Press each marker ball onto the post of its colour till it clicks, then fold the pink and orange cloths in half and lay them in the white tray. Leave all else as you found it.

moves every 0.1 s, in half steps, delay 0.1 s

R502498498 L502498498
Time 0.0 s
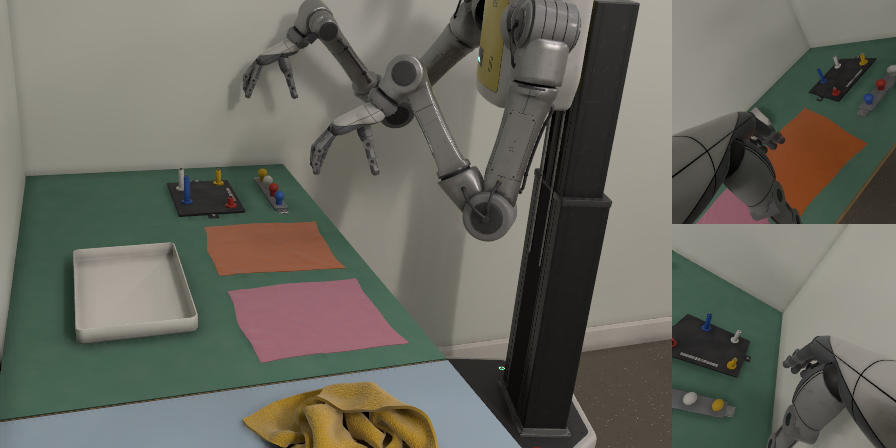C522 R460612751500600500400500497104t509490633i525612635m507613635r489613631e545620774 L509622633500600500600500504104t509510633i525388635m506387635r489387631e586639618

B502504503
B506513510
B511525519
B515537528
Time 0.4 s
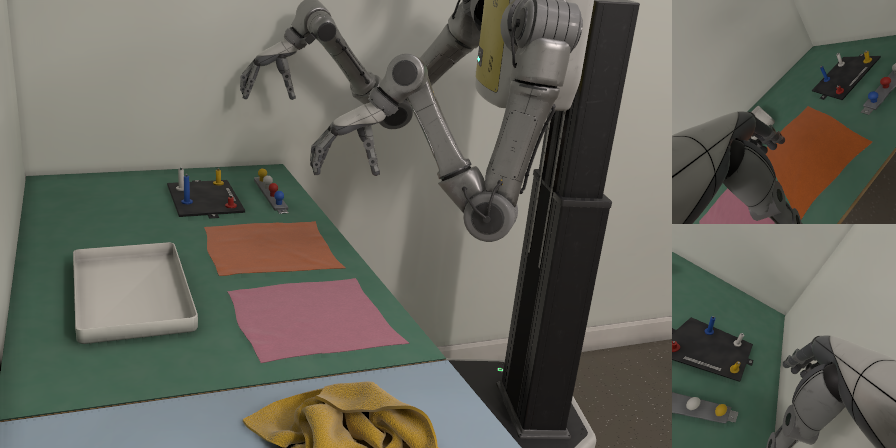C522 R456612743500600499400500494104t509490633i525612635m507613635r489613631e541620767 L509622626500600499600500506104t509510633i525388635m506387635r489387631e585639612

B519548536
B523555542
B524559545
B524560545
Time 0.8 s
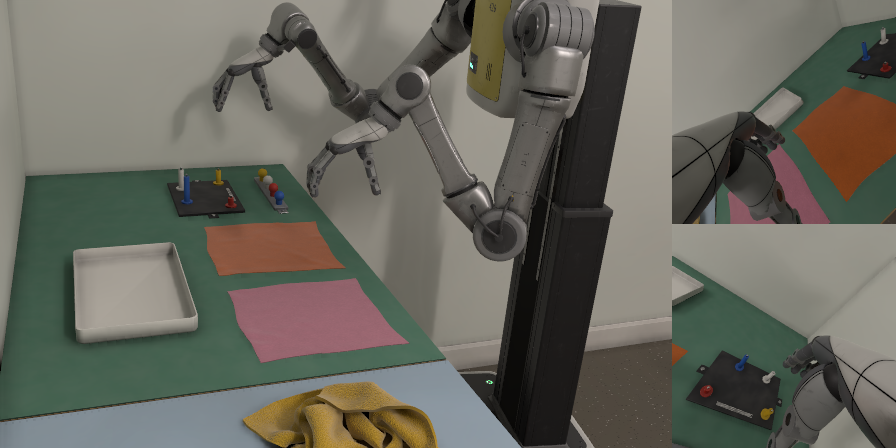C522 R443612700500600500402500482104t509490633i525612635m507613635r489613631e524620735 L509623590500600500598500518104t509510633i525388635m506387635r489387631e587639587

B523558543
R505496504 B521552540
B518543534
B514533526
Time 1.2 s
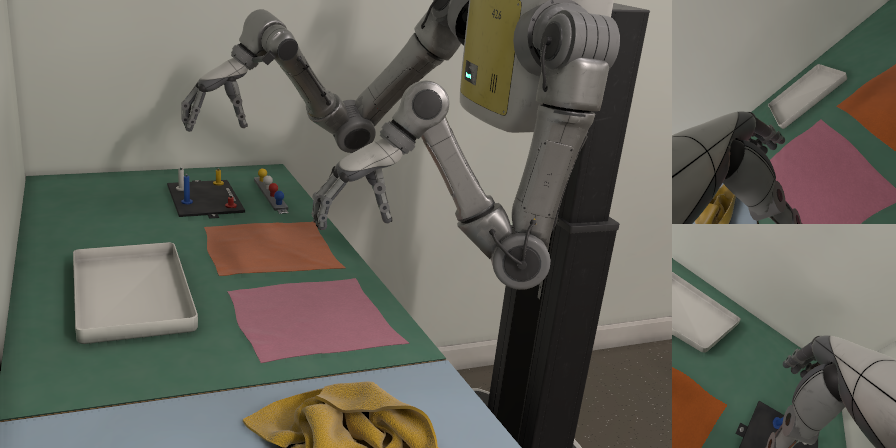C522 R435612657500600500404500471104t509490633i525612635m507613635r489613631e512620702 L513623555500600501596500529104t509510633i525388635m506387635r489387631e591639562

B509521515
hold
hold
hold
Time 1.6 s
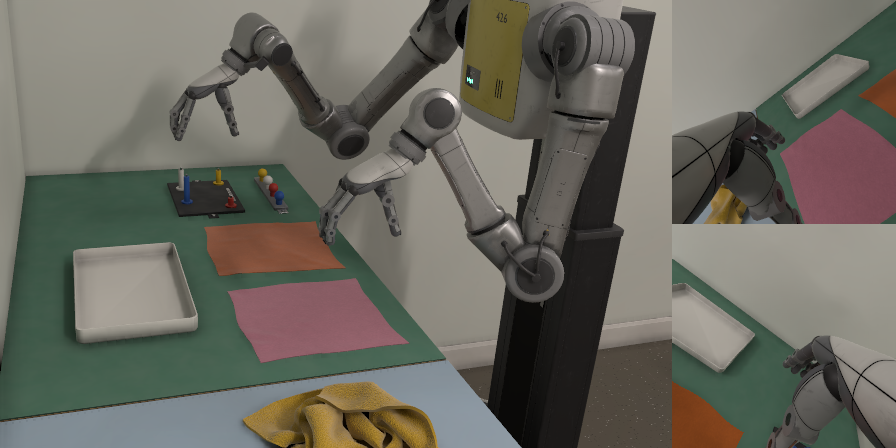C522 R434612647500600500405500469104t509490633i525612635m507613635r489613631e509620694 L515622547500600500595500531104t509510633i525388635m506387635r489387631e592639556

hold
hold
hold
hold
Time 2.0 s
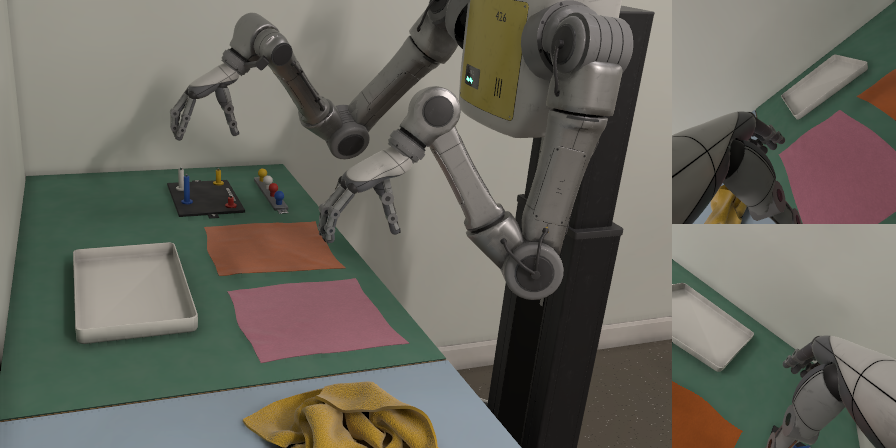C522 R434612647500600500405500469104t509490633i525612635m507613635r489613631e509620694 L514623547500600500595500531104t509510633i525388635m506387635r489387631e592639555

hold
R515508517m500499500r500499500
R529518534t501504501i500496501m500496500r500496500
R544530551t501507501i500493501m500492500r500493500
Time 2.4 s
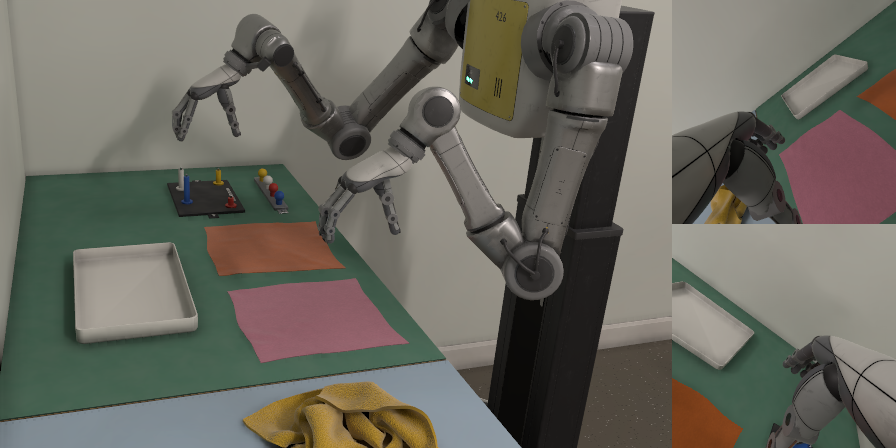C522 R436614651500600500405500469104t509491633i525611635m507612635r489612631e512621697 L514622548500600500595500531104t509510633i525388635m506387635r489387631e592639556

R553538561t502510500i500490500m500490500r500490500
R560544570t502510500i500490500m500489500r500489500
R564546574t502510500i500491499m500489500r500489500
R565548577t502510500i500491500m500489500r500489500
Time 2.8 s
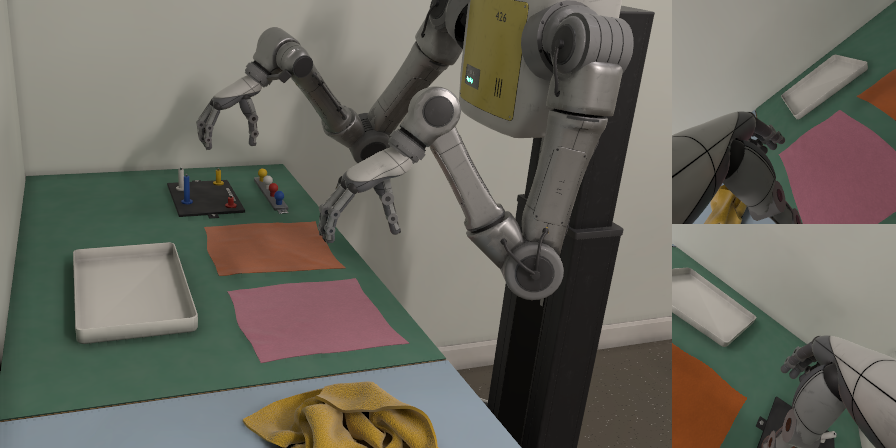C522 R448623665500600500405500469079t511503634i525598636m506598635r489599631e529628708 L514622548500600500595500531104t509510633i525388635m506387635r489387631e592639556

R565548577t502510500i500490500m500489500r500489500
R565548577t502510500i500489500m500489500r500489500
R565548577t502510500i500489500m500494500r500494500
R562552575t501503500i500496500m500495500r500495500
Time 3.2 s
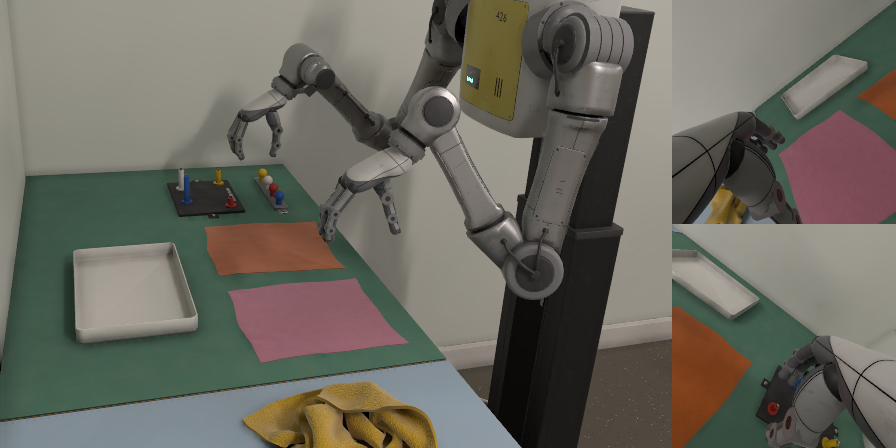C522 R461633681500600500405500469054t513515634i525585636m506586635r489586631e551631719 L514622548500600500595500531104t509510633i525388635m506387635r489387631e592639556

R558558569t500503500i500496500m500496500r500496500
R544564551t500499500i500499500m500499500
R529564529t500507499i500494499m500498499
R514554512t500501500i500499500m500499500e541506489
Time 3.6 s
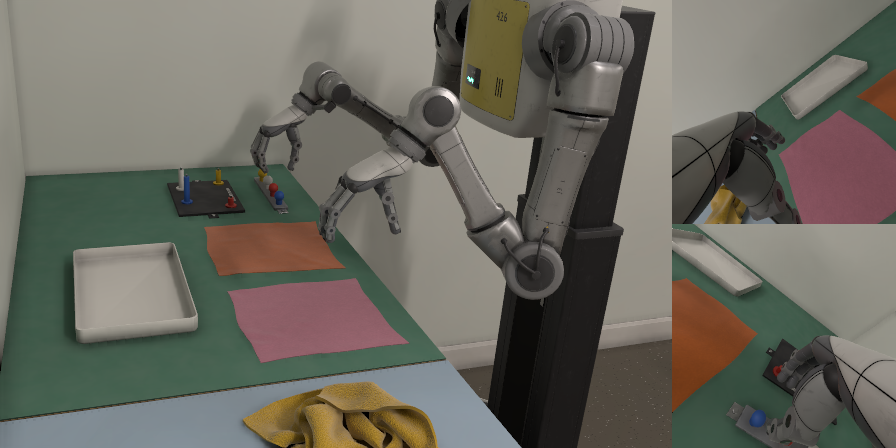C522 R470646692500600500405500469048t513518634i525582635m506583635r489582631e570631724 L515622548500600500595500531104t509510633i525388635m506387635r489387631e592639555

R507540505t500502500i500499500m500499500e525506487
R502522501i500502500
Ri500501500
hold
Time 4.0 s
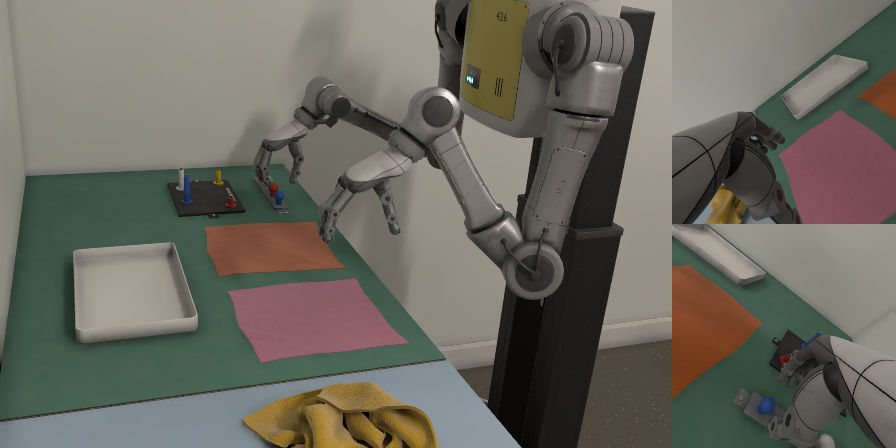C522 R471652693500600500405500469046t514520634i525581635m506582635r489582631e573632722 L514622548500600500595500531104t509510633i525388635m506387635r489387631e592639555

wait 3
R503496497
hold
R503496497
hold
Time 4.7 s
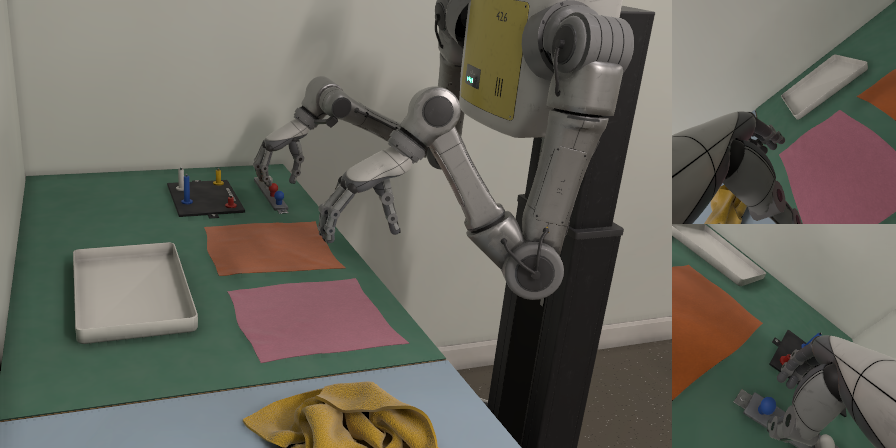C522 R471651693500600500405500469046t514520634i525582635m506582635r489582631e573632722 L514622548500600500595500531104t509510633i525388635m506387635r489387631e592639555

hold
R500514500t500501500i500498500m500499500r500498500
R500530500t501504500i500495500m500495500r500495500
R503536499r500495500
R503530499t501504500i500495500m500495500r500495500
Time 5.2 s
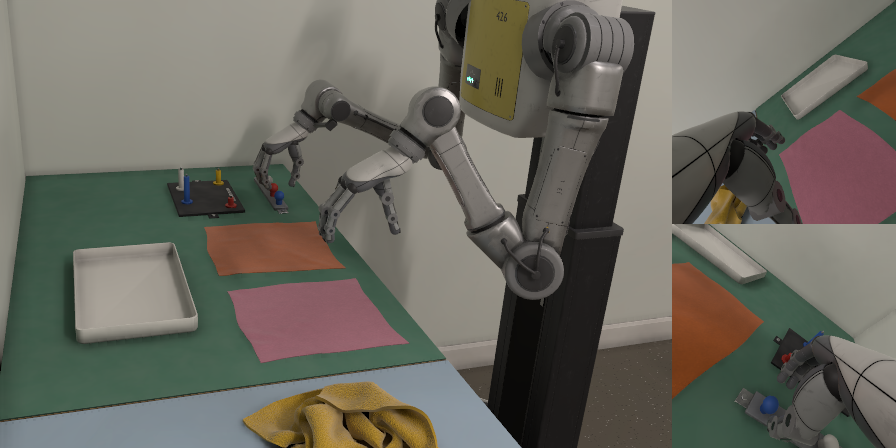C522 R471656693500600500405500469041t514522634i525579635m506579635r489579631e575632721 L514622548500600500595500531104t509510633i525388635m506387635r489387631e592639555

R503522499t501503500i500495500m500495500r500495500
R503512499t501503500i500495500m500495500r500495500
R503506499t501503500i500495500m500495500r500495500
Rt501503500i500495500m500495500r500495500
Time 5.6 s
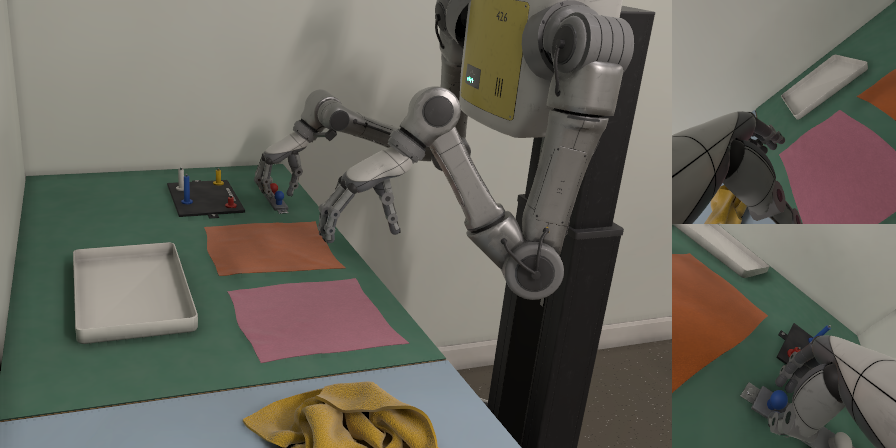C522 R471660693500600500405500469031t514526634i525573635m506573635r489573631e576632720 L514622548500600500595500531104t509510633i525388635m506387635r489387631e592639555

Rt501503500i500495500m500495500r500495500
Rt501503500i500495500m500495500r500495500
Rt501504500i500495500m500495500r500495500
Ri500495500m500495500r500495500
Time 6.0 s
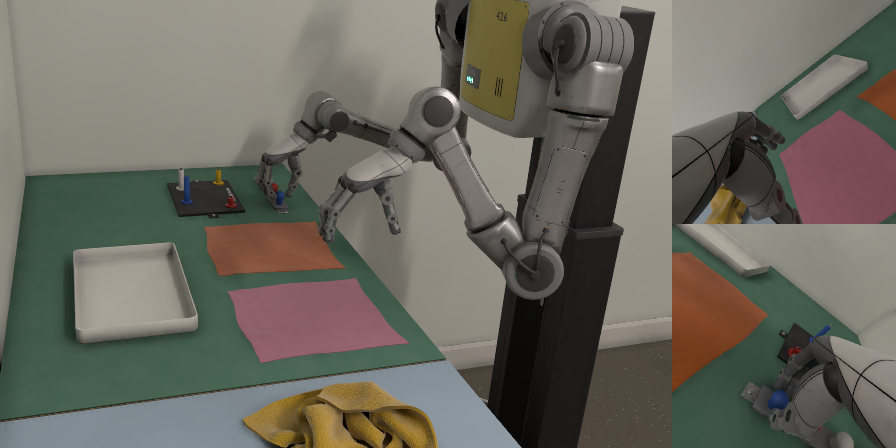C522 R471660692500600500405500469022t515529634i525567636m506567635r489567631e576633720 L514622548500600500595500531104t509510633i525388635m506387635r489387631e592639555

R502498501t500501500i500499500m501500500r500495500
Rt501510498i499494498m500497499r500496500
R502496501t502522493i498488495m500494497
R503486499t503530489i498483493m499491496
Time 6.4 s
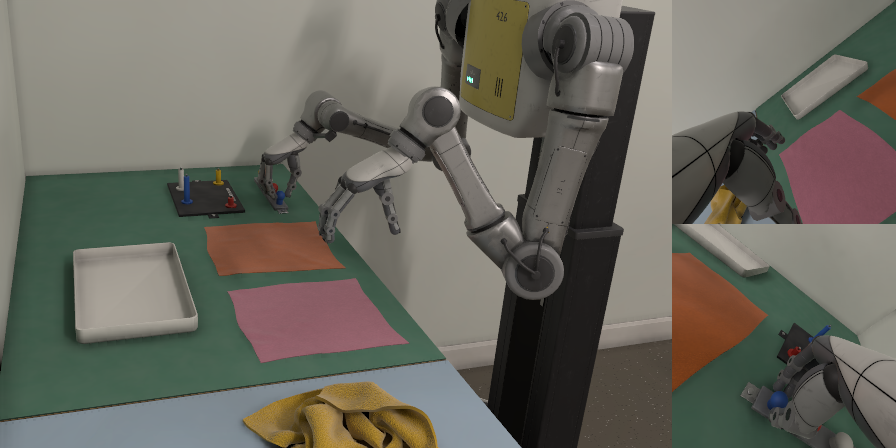C522 R471660693500600500405500469019t515531634i525565636m507566636r489561631e576632720 L514622548500600500595500531104t509510633i525388635m506387635r489387631e592639555

R503472499t503529489
R498456499t502526491m499490496r500498500
R488442497t501519494i497487496m500492497
R463438495t501519494
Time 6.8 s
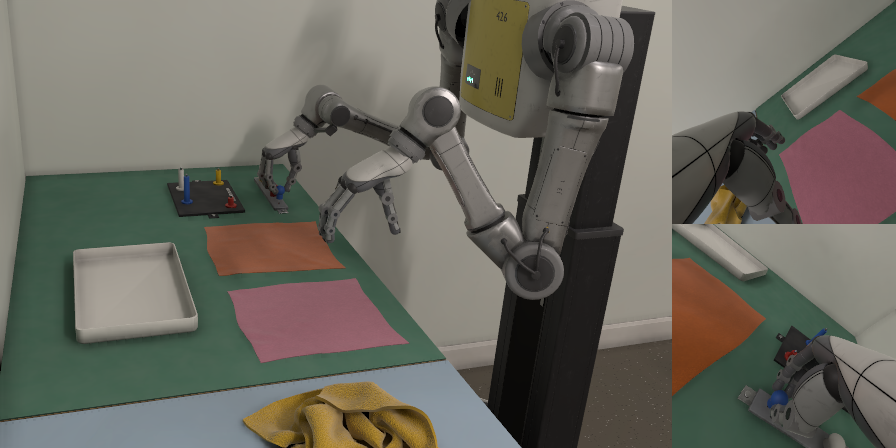C522 R470654693500600500405500469016t516533633i526564635m506566635r489560631e572632722 L514622548500600500595500531104t509510633i525388635m506387635r489387631e592639555

R438440494500498500500t501520494
R417454491t501520494
R407466489t501520494
R405474489t502522493i497486495m500492497e397488481
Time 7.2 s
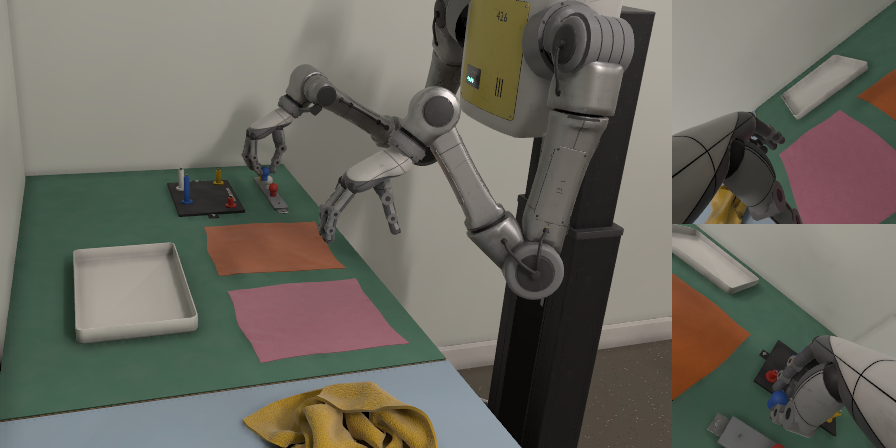C522 R456643691500600500405500468017t516532634i525565636m506565635r489559631e552629723 L514622548500600500595500531104t509510633i525388635m506387635r489387631e592639555

R405474489t502525491i497484493m500491496
R405474489t502527490i497482493m500490496
R405474489t503529489i498481492
R407476489t503529489
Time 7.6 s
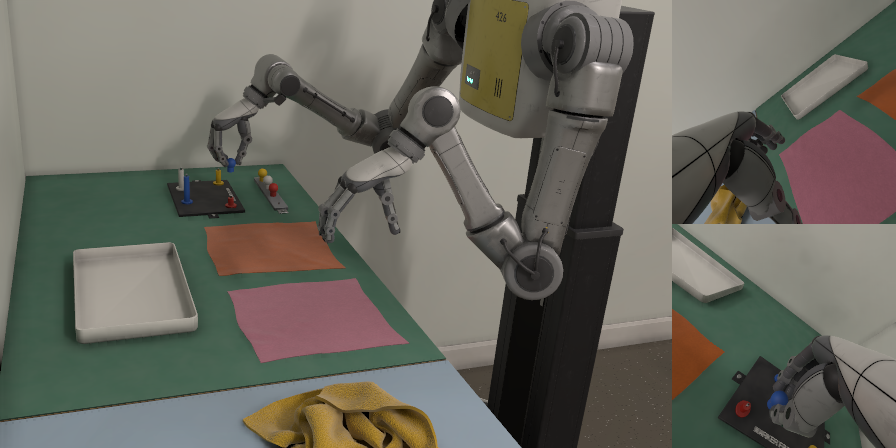C522 R436638689501600500405501468016t516533634i525564636m507565635r489559631e532625719 L514622548500600500595500531104t509510633i525388635m506387635r489387631e592639555

R411478489t503529489i497482493
R425490488t503528489m499489495
R443500491t503528489
R467510495t503528489
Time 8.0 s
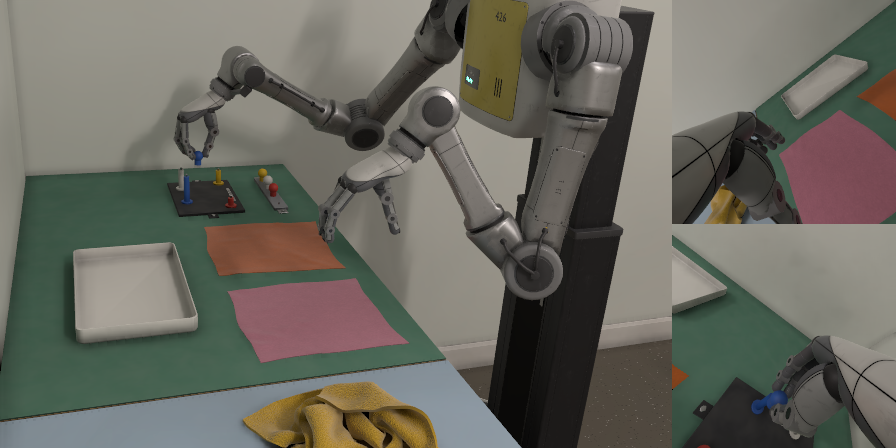C522 R418636687501600500405501468016t516533634i526564636m507566636r489559631e518619715 L514622548500600500595500531104t509510633i525388635m506387635r489387631e592639555

R490514498t503528489i496482492
R501512498t503528489
Rt503528489
Rt503528489
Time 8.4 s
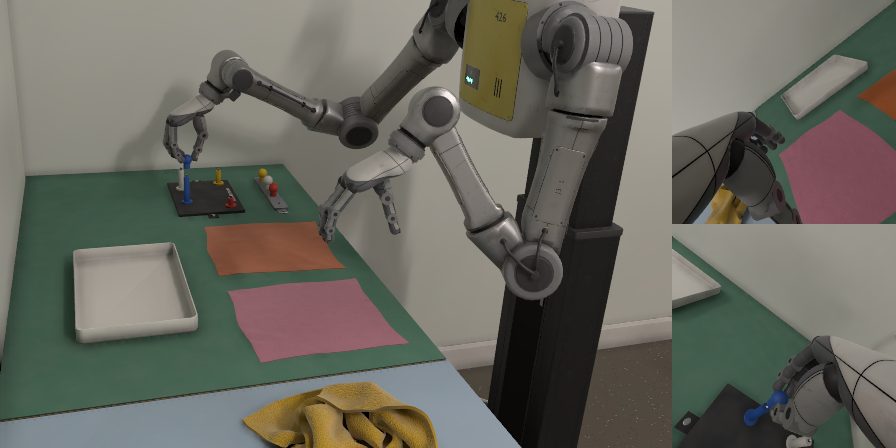C522 R415638687500600500405500468016t516533634i525564636m506565636r489559631e517619714 L514622548500600500595500531104t509510633i525388635m506387635r489387631e592639556

Rt503528489
Rt502528489
R503504499t502528489
R501510498t502528489
R501514498t502528489
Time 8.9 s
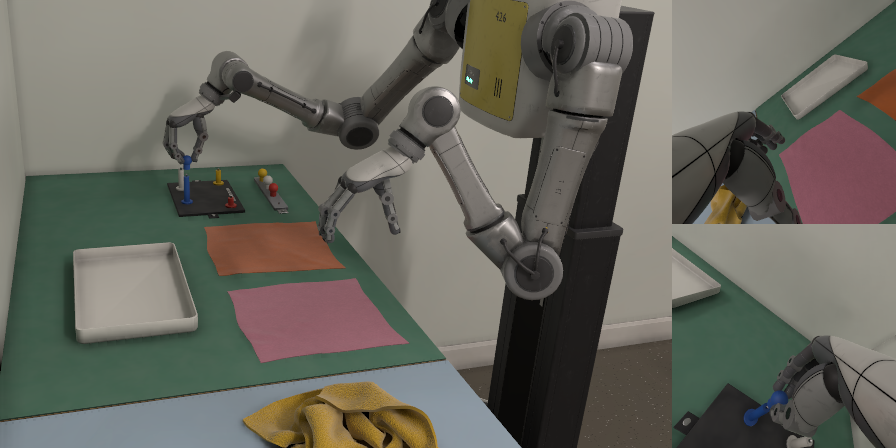C522 R415639687500600500405500468016t516533634i525564635m506565636r489559631e518619714 L514622548500600500595500531104t509510633i525388635m506387635r489387631e592639556

R503514499t502528489
R503514499t502528489
R503512499t502528489
R503512499t502528489
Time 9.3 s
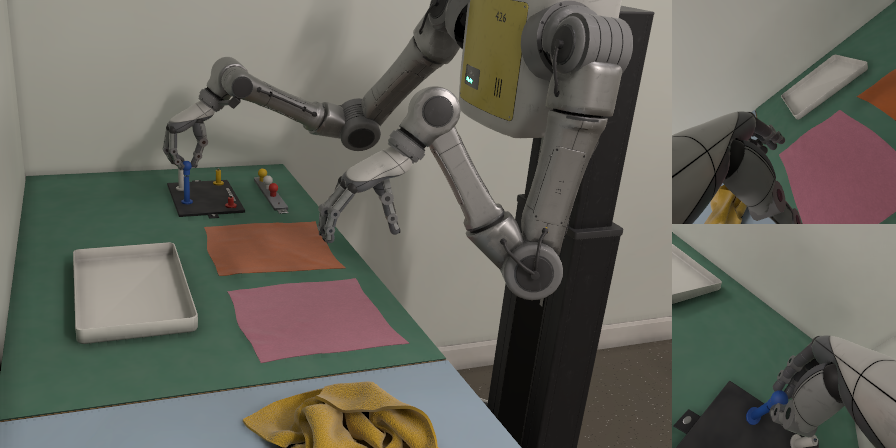C522 R415643687500600500405500468016t516533634i525564635m506565635r489559631e519620714 L514622548500600500595500531104t509510633i525388635m506387635r489387631e592639556

R503512499t502528489
R503516499t502528489
R503520499t502528490
R503520499t502528489i497482493m500490496
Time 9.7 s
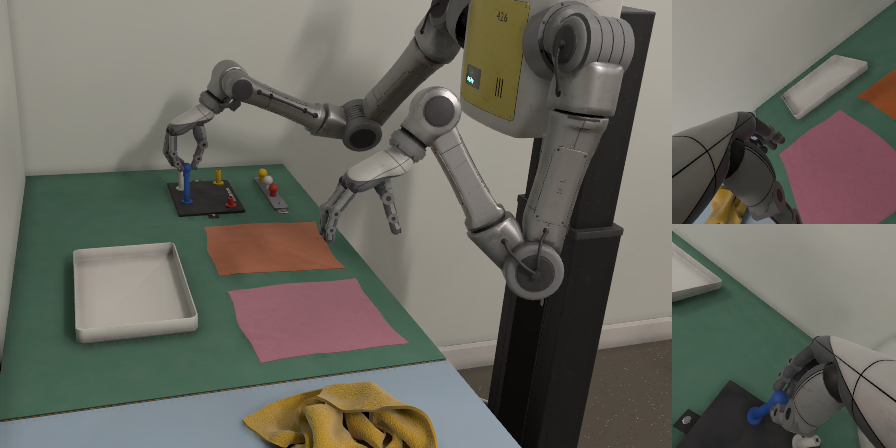C522 R415644687499600500405499468016t516533634i525564635m506565635r489559631e519620714 L515622548500600500595500531104t509510633i525388635m506387635r489387631e592639556

Rt503529489i497483493m500491496
R504512500t503529489
R504504500t503529489
R503496499t503529489i498482493
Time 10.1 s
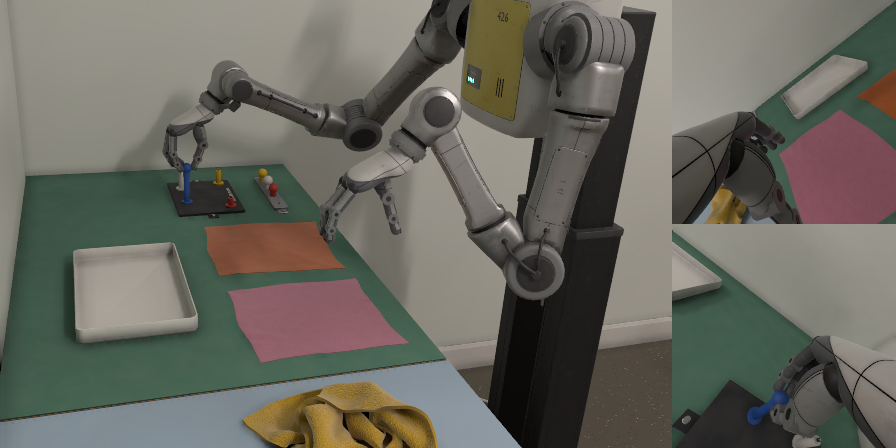C522 R415644687500600500405500468016t516533633i524565635m506565635r489559631e519620714 L515622548500600500595500531104t509510633i525388635m506387635r489387631e592639555

R503492499t503529489
R504492500t503529489
Rt503528489m500490496
Rt503528490
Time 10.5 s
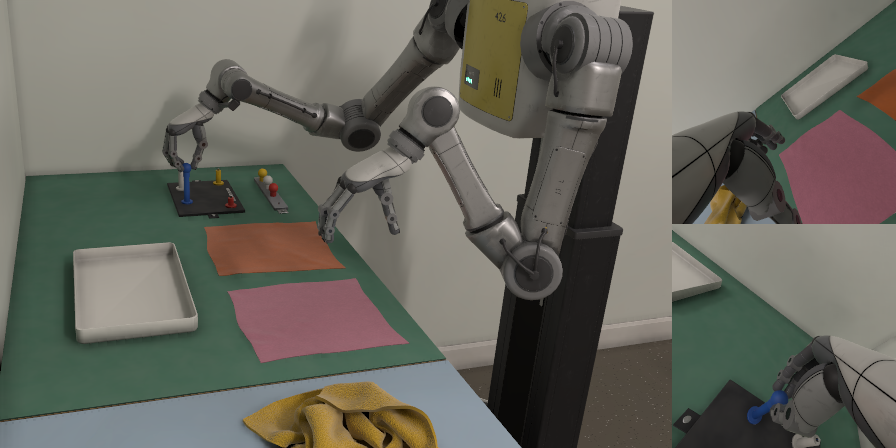C522 R415643687500600500405500468016t516534633i526565636m506566635r489559631e519620714 L514622548500600500595500531104t509510633i525388635m506387635r489387631e592639555

R503492497t503527489
Rt502521493i497486495m500491497
R503494497t501507498i499495499m500497499
Rt500499500i500501500m500500499
R503492499m500501500r500501500
R503488499t500499500r500502500
